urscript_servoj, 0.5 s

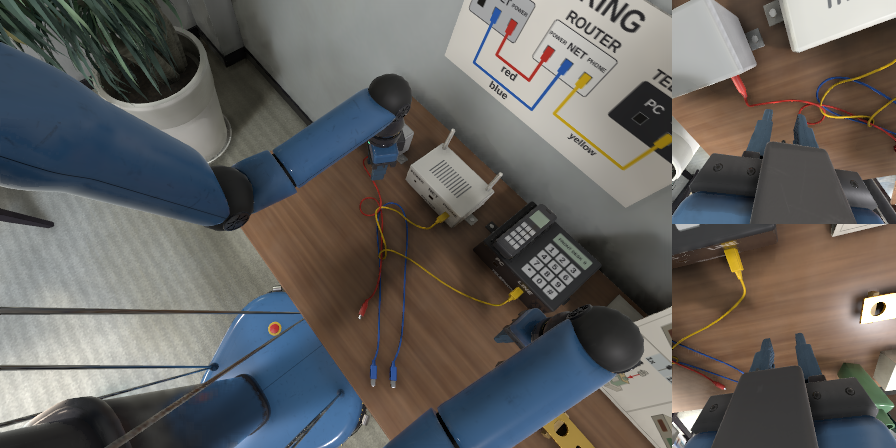R joints 3 6 98 0 -104 -4, 471 -240 103, 0 0 -100, 1 -100 0, 33. L joints -1 12 86 0 -98 -27, 515 207 84, 1 0 -100, -47 -88 -1, 33. Torso joints 761. Base. Camera 199 -70 754, 22 30 -93, 81 -59 0
servoj([0.0602, 0.1049, 1.7023, -0.0029, -1.8103, -0.0743]) # right
rq_move(166) # right
servoj([-0.0200, 0.2164, 1.4970, -0.0012, -1.7049, -0.4667]) # left
rq_move(167) # left
set_torso([0.761])
set_base([0.000, 0.000, 0.0000])

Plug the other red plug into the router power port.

servoj([0.0606, 0.1043, 1.7034, -0.0027, -1.8101, -0.0746]) # right
servoj([-0.2643, 0.0315, 1.7312, -0.0011, -1.7581, -1.0480]) # left
set_base([0.000, 0.000, -0.0002])
